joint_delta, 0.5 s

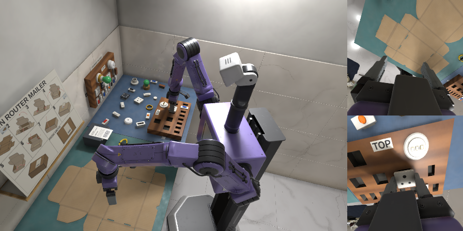R joints 160 19 -64 134 35 -26 -61, 184 -518 73, 0 0 -100, -40 -92 0, 49. L joints 148 2 19 80 12 -83 44, 554 140 273, 0 0 -100, 0 -100 0, 94. Torso joints 723. Base. Camera 473 655 1162, -18 -70 -69, -98 18 7

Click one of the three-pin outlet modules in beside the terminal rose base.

R497516505497498516494490 B500500500
